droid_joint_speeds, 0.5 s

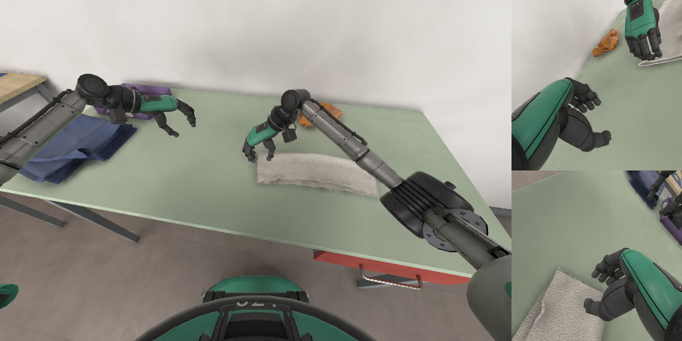R joints 58 21 -50 83 70 -81 -41, 515 -17 852, -1 -11 -99, 8 99 -11, 38, tips 15 20 124, 21 73 125, 4 73 125, -12 74 121, -27 75 110. L joints 53 56 -40 88 99 -58 -42, 578 235 929, 14 -21 -97, -56 79 -25, 47, tips 15 -16 124, 21 -78 126, 4 -78 125, -12 -79 121, -28 -80 109. Torso joints 244. Base. Head 0 46. Camera 133 0 1288, 60 0 -80, 0 -100 0

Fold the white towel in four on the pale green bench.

[-0.07, -0.04, -0.05, -0.11, -0.04, 0.11, -0.12, 0.61, 0.000, 0.000, 0.000, 0.000, 0.000, 0.000, 0.000, 0.000, 0.000, 0.000, 0.000, 0.000, 0.000, 0.000, 0.000, 0.00, 0.00, 0.00, 0.00, 0.00, 0.00, 0.00, 0.51, 0.000, 0.000, 0.000, 0.000, 0.000, 0.000, 0.000, 0.000, 0.000, 0.000, 0.000, 0.000, 0.000, 0.000, 0.000, 0.000, 0.000, 0.000, 0.000, 0.00, 0.00]
